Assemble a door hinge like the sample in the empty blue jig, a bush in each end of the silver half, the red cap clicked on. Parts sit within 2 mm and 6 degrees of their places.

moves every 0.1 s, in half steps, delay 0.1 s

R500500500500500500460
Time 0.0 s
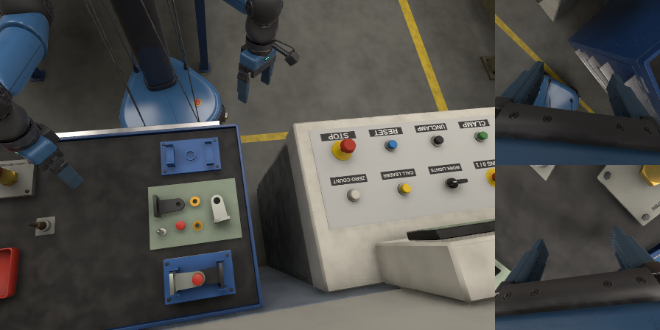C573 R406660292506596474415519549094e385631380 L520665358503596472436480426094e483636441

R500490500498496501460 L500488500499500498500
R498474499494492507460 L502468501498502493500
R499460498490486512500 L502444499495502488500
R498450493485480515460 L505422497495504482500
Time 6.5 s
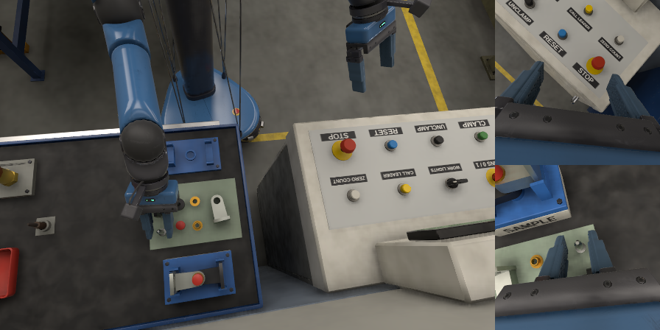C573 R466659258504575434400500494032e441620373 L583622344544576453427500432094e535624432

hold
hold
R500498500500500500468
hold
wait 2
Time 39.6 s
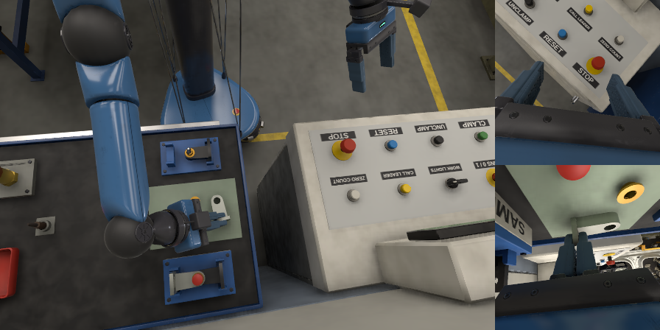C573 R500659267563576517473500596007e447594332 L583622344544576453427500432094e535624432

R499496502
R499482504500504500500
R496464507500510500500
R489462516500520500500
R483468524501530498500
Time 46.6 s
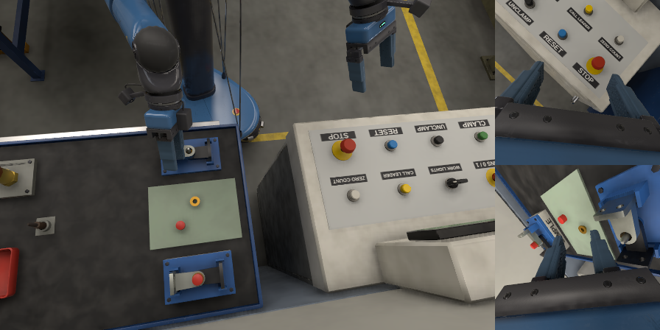C573 R473644295507576435511564576038e433624400 L583622344544576453427500432094e535624432

R514502473495438555500
R516504473495438555500
R516510473495438555500
R514514473495438555500
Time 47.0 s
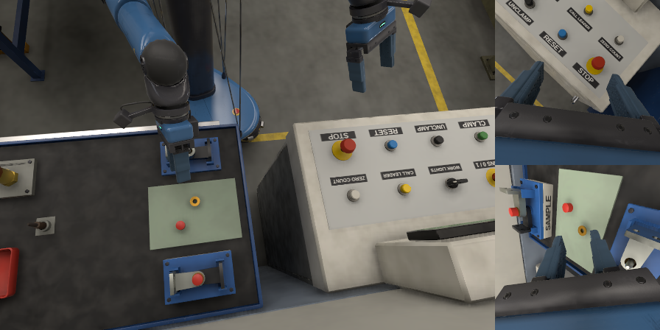C573 R477644289506576435450558564038e436624393 L583622344544576453427500432094e535624432

R514518473495438555500
R516524473495438555500
R516528473496440553500
R513528477497446547500
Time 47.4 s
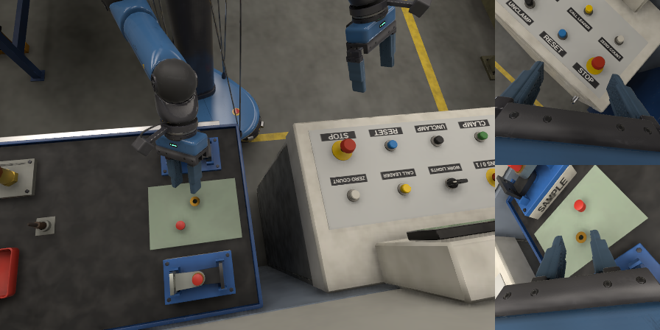C573 R480649282504576435408528527038e439623388 L583622344544576453427500432094e535624432

R509522484498460537500
R505516489500474523500
R504506495499486510500
R500500500
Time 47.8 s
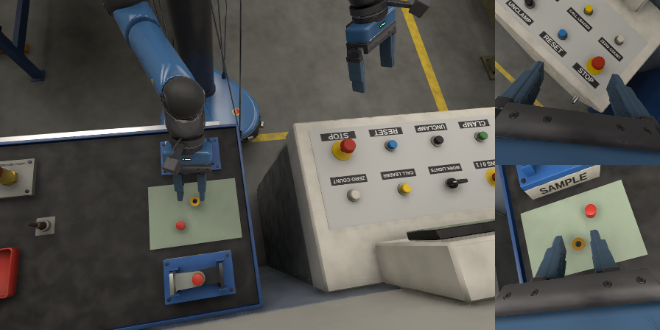C573 R482654278503577436400501496038e441623385 L583622344544576453427500432094e535624432

hold
hold
R502516494
R505532489
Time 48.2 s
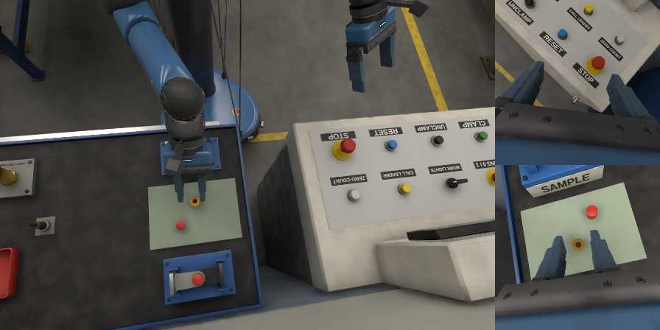C573 R482654278504576435400500494038e441623385 L583622344544576453427500432094e535624432

R506534487
R503530490
R499522496
R500510500501502498500
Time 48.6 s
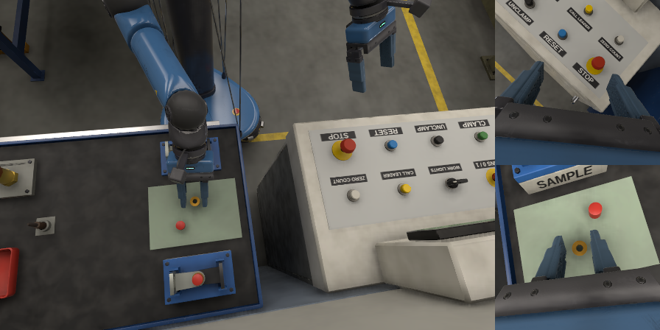C573 R483661276504576435400500494038e442622383 L583622344544576453427500432094e535624432

R499504502
R500500500500500500500
hold
R500498500500500500462
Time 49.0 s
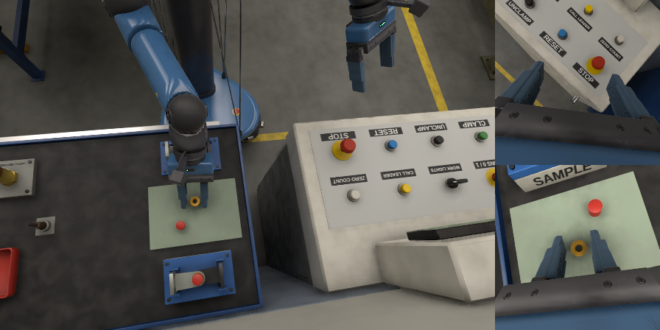C573 R483663276504576436400500495038e442622383 L583622344544576453427500432094e535624432

hold
hold
hold
hold
hold
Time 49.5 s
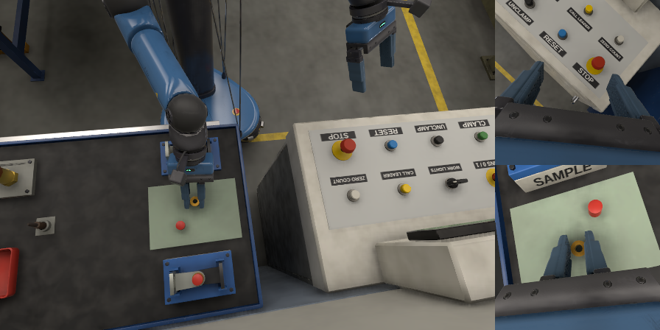C573 R483663275504576436400500495023e442622383 L583622344544576453427500432094e535624432

R500498500
R499484504
R498468514
R495462540
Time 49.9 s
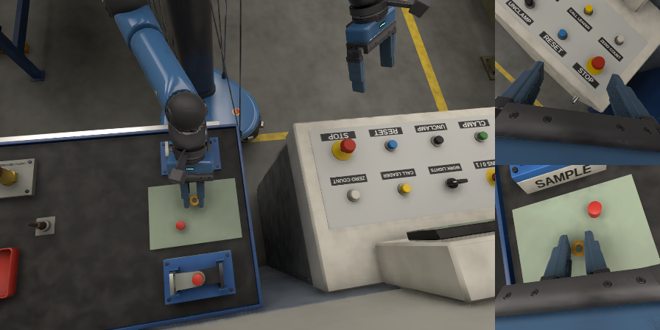C573 R483660276504576436400500495023e442623383 L583622344544576453427500432094e535624432

R491460564
R488456573
R487456575
R488466573
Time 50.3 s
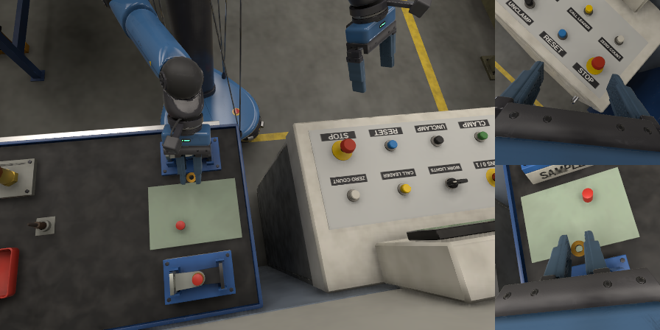C573 R481651290504576435400501495023e437624392 L583622344544576453427500432094e535624432

R489480570
R493494554
R496502536
R498502516
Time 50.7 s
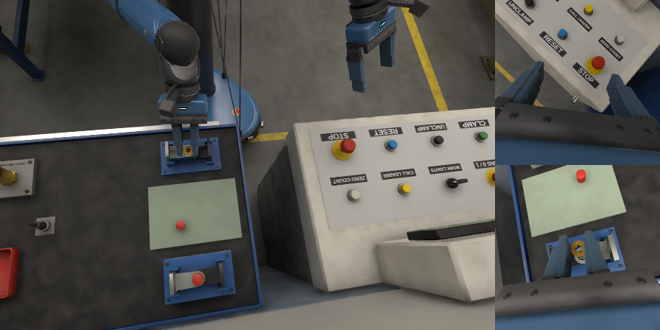C573 R479648304504576435400500495023e431624402 L583622344544576453427500432094e535624432

hold
R500500500
hold
hold
R499500502
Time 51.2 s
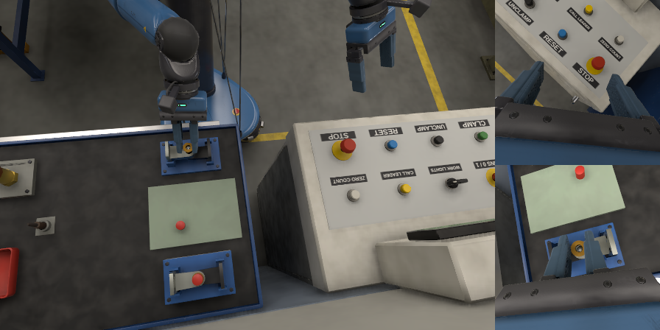C573 R479648305504576436400500495023e429624404 L583622344544576453427500432094e535624432

R499502502
R501506502
R501510502
R500512500
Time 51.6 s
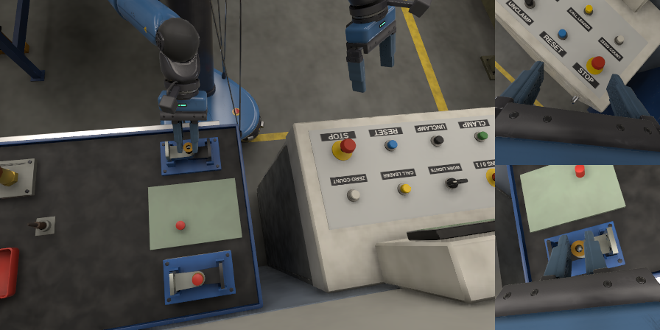C573 R479649305504576436400500495023e429624404 L583622344544576453427500432094e535624432

R498512499
R500510500
R500510500
R500510500
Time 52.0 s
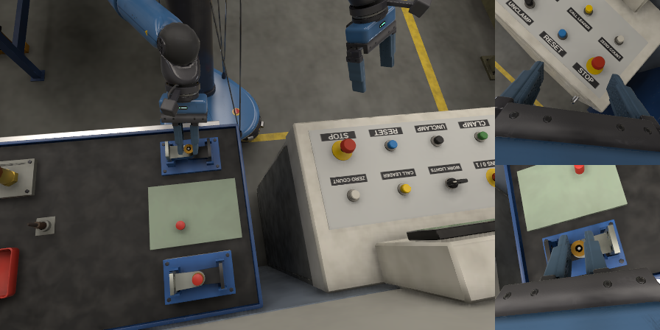C573 R479651305504576436400500495023e429624405 L583622344544576453427500432094e535624432

R500510500
R499510502
hold
hold
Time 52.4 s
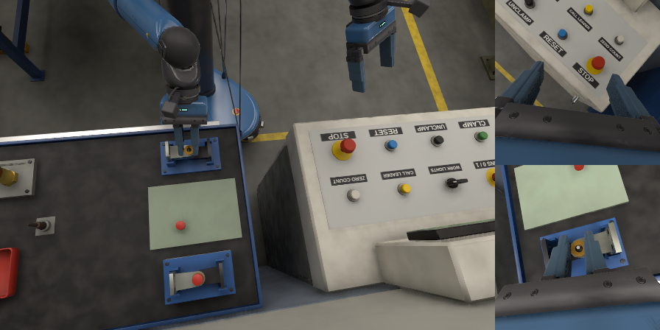C573 R479654305504576436400500495023e428624405 L583622344544576453427500432094e535624432

hold
R500500500500500500513
hold
hold
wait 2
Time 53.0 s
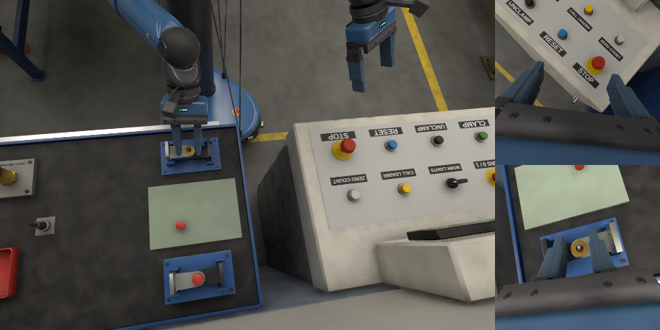C573 R479654305504576435400500495036e428624405 L583622344544576453427500432094e535624432

R498488491
R497476481500502500500
R495480451498506499500
R492490415498510499500
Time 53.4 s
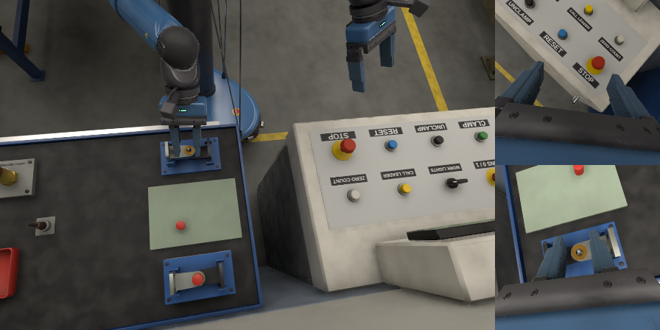C573 R478652304503576435400500495036e430624404 L583622344544576453427500432094e535624432

R489498397498512501500
R490502393498514501500 L501500498
R489508397498512499500
R489514404498510499500
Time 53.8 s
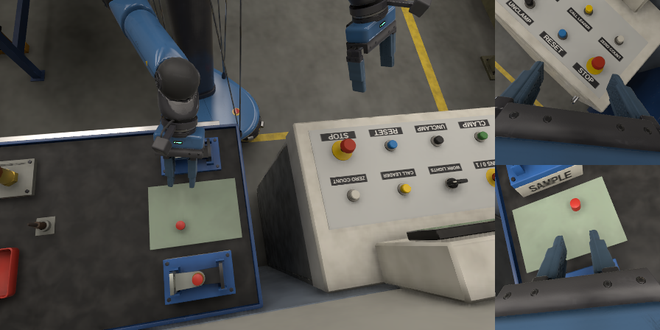C573 R476650282497575434400500504036e439624389 L583622344544576453427500432094e535624432

R492516425498510501500
R495514451
R498508477500502500500
R500502494
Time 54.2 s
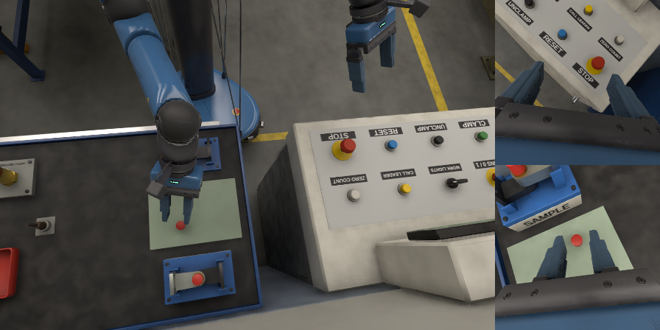C573 R475654266493575434401500511036e444621376 L583622343544576453427500432094e535624432

hold
hold
R502514492498500499500
R506530485
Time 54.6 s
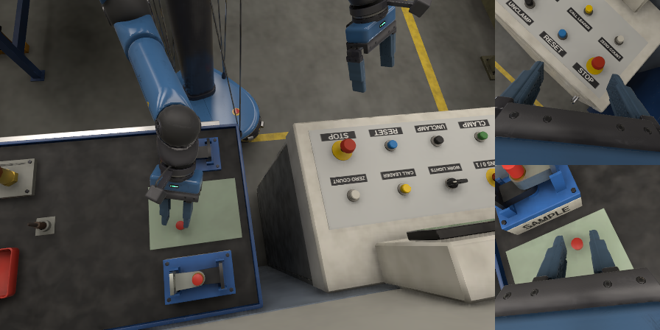C573 R474654264493575434401500511036e445620375 L583622344544576453427500432094e535624432

R504536485
R501534488
R499524496500502500500
R500512500
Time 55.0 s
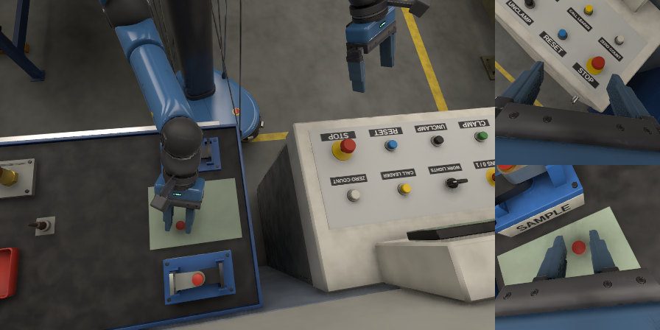C573 R475661261492574434401500511036e446620373 L583622344544576453427500432094e535624432

hold
hold
R500500500500500500464
R500500500
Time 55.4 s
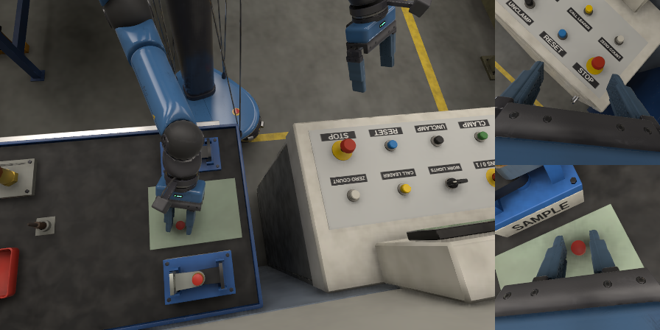C573 R475663261492574434401500512036e446619372 L583622344544576453427500432094e535624432

hold
hold
hold
hold
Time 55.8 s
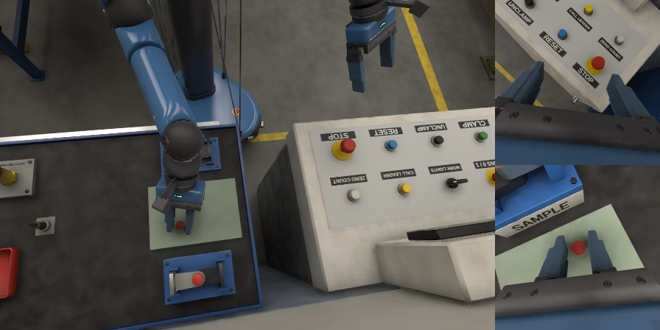C573 R475663261492574434401500512025e446619372 L583622344544576453427500432094e535624432

hold
hold
R499496502
R500482508
R501470519
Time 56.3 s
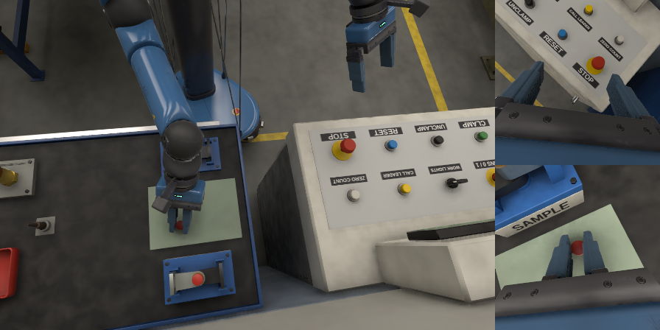C573 R475663261492574434401500512020e446619372 L583622344544576453427500432094e535624432

R504468547
R504470574
R505468587
R506466589
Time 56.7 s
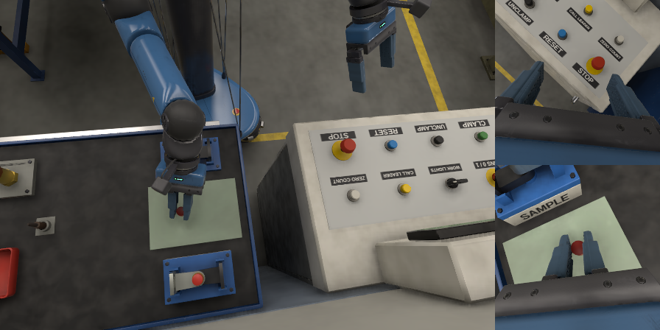C573 R476656271492574434401500512020e443622380 L583622343544576453427500432094e535624432

R507468587500500500500
R505470587
R505480587
R505492580
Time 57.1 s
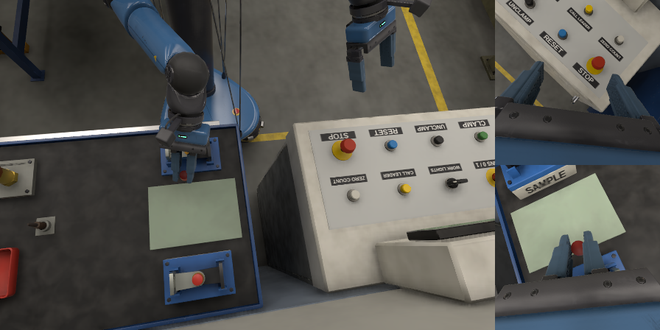C573 R477649291492574433401500512020e437624393 L583622344544576453427500432094e535624432

R504500561
R503504540
R503504519
R501502504
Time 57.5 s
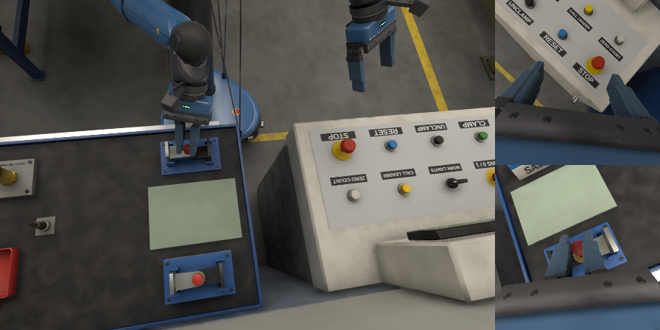C573 R478648304492574433401500512020e431624401 L583622344544576453427500432094e535624432

hold
hold
hold
R499498502
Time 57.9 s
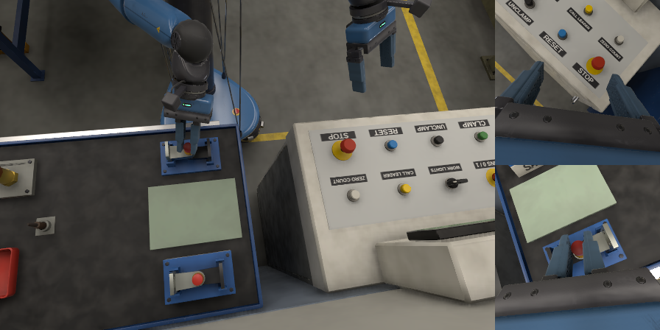C573 R478649305492574434401500512020e431624402 L583622344544576453427500432094e535624432

R499500502
R501504502
R502508501
R500510500
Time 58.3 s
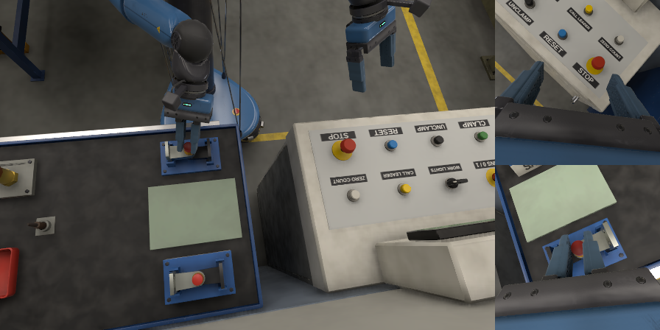C573 R478649305492574433401500512020e431624402 L583622344544576453427500432094e535624432

R498512499
R499512502
R499510502
R500510500
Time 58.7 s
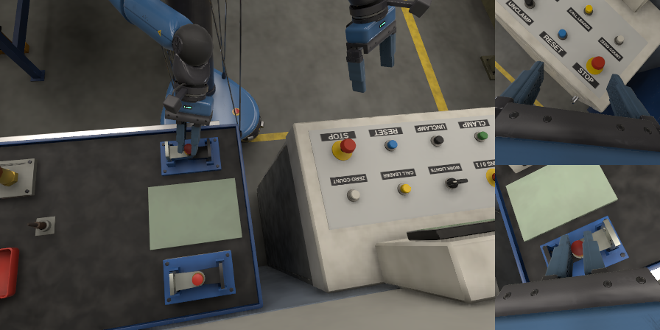C573 R478652305492574433401500512020e430624402 L583622344544576453427500432094e535624432

R500512500
R500516500
R500520500
R500524500
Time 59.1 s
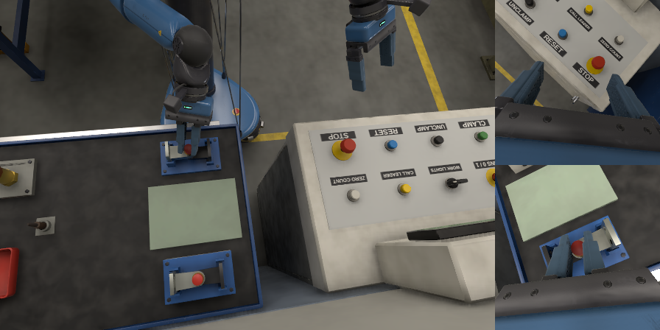C573 R478652305492573432401500512020e430624403 L582621344544576453427500432094e535624432

R501502498502500501500
hold
hold
hold
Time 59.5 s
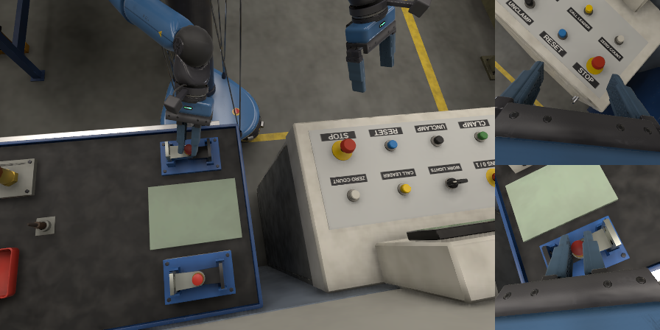C573 R478652305492574433401500512020e430624402 L583622344544576453427500432094e535624432

hold
hold
R500498500502500499500
R500496500
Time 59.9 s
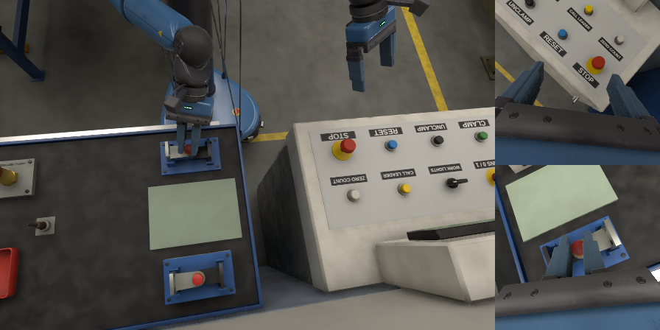C573 R478652305492574433401500512020e430624402 L583622344544576453427500432094e536624432

hold
hold
R501496502
hold
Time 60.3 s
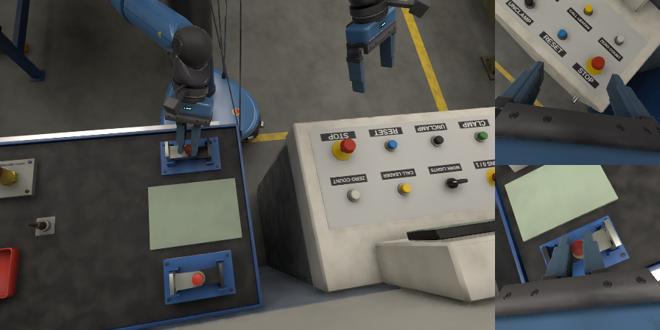C573 R478652305492575434401500512020e430624402 L583622343544576453427500432094e536624432

hold
R499500502
R499502502500500500513
hold
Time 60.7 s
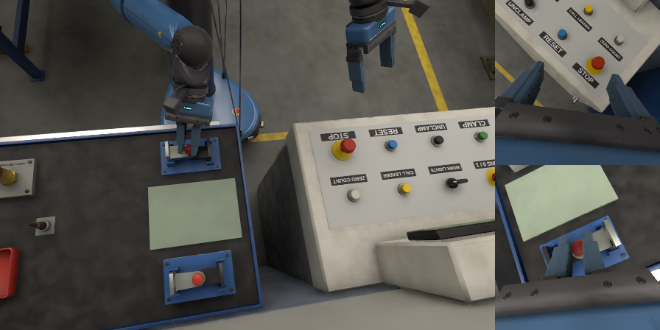C573 R478652305492574434401500512020e430624402 L583622343544576453427500432094e535624432

hold
hold
hold
R500500500
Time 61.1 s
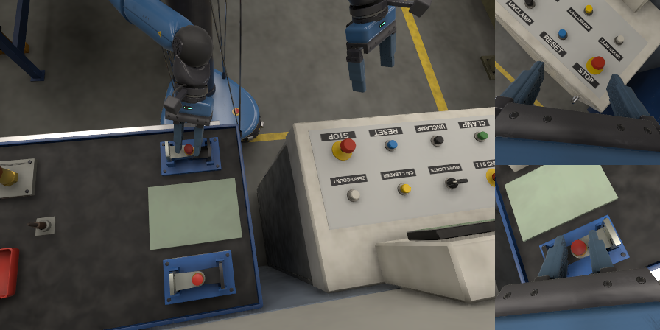C573 R478652305492574434401500512033e430624402 L583622344544576453427500432094e535624432

R500496500
R497478503
R492458508
R468442504
R441436496502504501500
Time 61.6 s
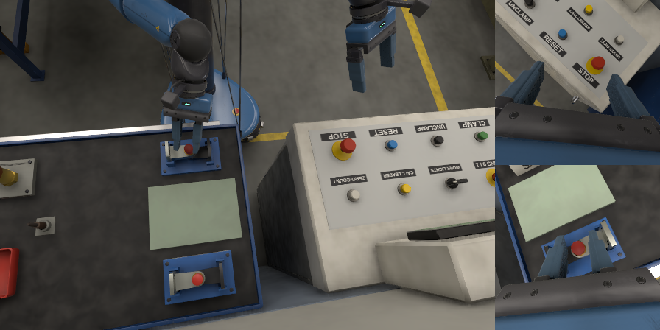C573 R477648306492574434401500512033e430624402 L583622344544576453427500432094e535624432

R419454492502506501500
R405476490502504501500
R399490489502506501500
R399496489502506501500
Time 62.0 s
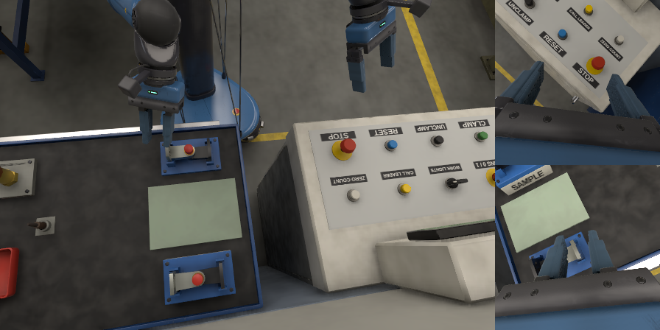C573 R461638305491575435401500514033e429624407 L583622344544576453427500432094e535624432

R401498489500506500500
R407500491500506500500
R429500493502504501500
R454500495
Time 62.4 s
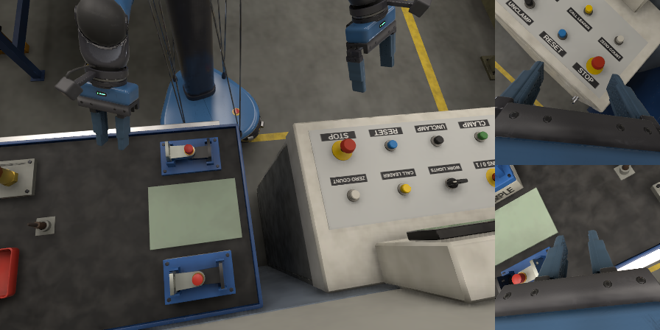C573 R439637302488576436402501519033e431623412 L583622344544576453427500432094e535624432

R478500496
R492500498
hold
R500500500500502500500
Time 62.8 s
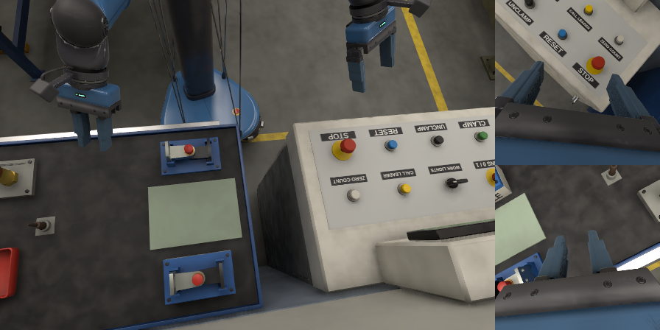C573 R433637301488577437402500519033e432623412 L583622344544576453427500432094e535624432

hold
hold
hold
hold
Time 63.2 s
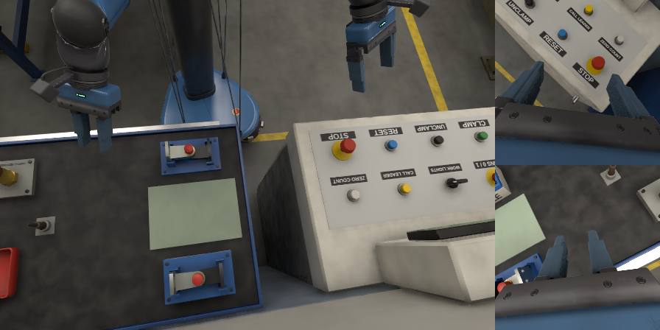C573 R433637301487577437402500520033e432623412 L583622344544576453427500432094e535624432

hold
hold
hold
hold
